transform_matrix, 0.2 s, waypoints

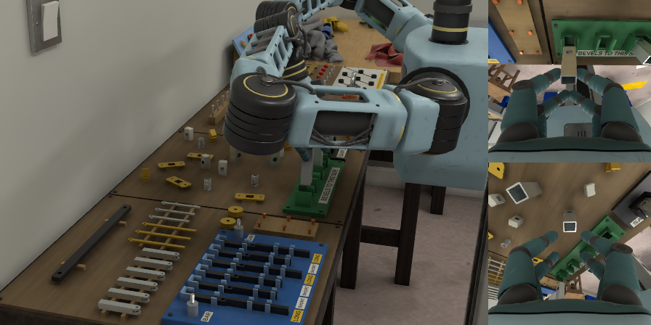R 373 -93 103, -7 8 -99, -80 -60 1, 31, tips 19 -24 131, 19 24 131, -19 24 131, -19 -24 131. L 264 85 124, -36 -1 -93, 0 -100 1, 16, tips 19 15 130, 19 -18 131, -19 -6 128, -19 5 128. Base. Camera 90 1297 573, 23 -90 -37, -97 -26 2
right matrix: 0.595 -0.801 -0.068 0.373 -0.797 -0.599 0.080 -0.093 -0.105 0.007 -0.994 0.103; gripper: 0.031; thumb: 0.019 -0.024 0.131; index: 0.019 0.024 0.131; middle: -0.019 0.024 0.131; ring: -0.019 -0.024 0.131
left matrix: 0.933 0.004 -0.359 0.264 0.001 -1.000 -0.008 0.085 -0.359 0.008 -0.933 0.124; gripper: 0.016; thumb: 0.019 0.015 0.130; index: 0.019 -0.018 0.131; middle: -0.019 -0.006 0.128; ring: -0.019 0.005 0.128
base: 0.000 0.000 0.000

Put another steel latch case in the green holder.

right matrix: 0.595 -0.801 -0.068 0.373 -0.797 -0.599 0.080 -0.094 -0.105 0.007 -0.994 0.103; gripper: 0.032
left matrix: 0.933 0.004 -0.359 0.264 0.001 -1.000 -0.008 0.085 -0.359 0.007 -0.933 0.124; gripper: 0.002; thumb: 0.019 0.004 0.126; index: 0.019 0.002 0.123; middle: -0.019 0.004 0.123; ring: -0.019 -0.004 0.123
